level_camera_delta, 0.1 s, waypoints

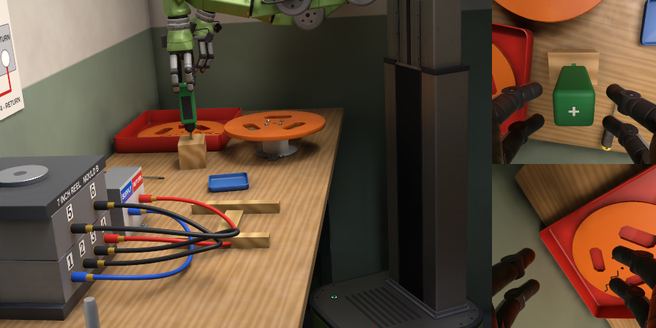R -213 403 2426, -41 91 10, 69 38 -61, 76, tips 18 -46 146, 18 46 146, -18 45 147, -18 -46 147. L -194 394 2015, 0 100 0, -1 0 -100, 62, tips 18 39 147, 18 -39 147, -18 -39 146, -18 39 146. Base. Camera 617, -2 30 95, 100 7 0

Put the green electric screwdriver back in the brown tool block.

R500500500500499500501t500500500i500500500m500500500r500501500 L518439498503500524499t501500499i500500500m500499500r500500500 B500499500
